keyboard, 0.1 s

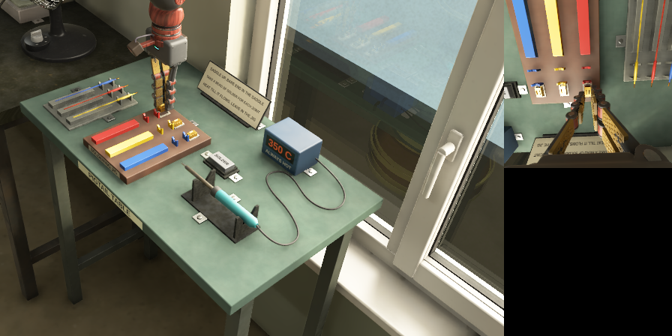R -121 828 1186, 0 100 0, -68 0 73, 12. Base. Camera 882, 7 65 76, 99 -10 0

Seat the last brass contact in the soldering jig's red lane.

> f2 x12
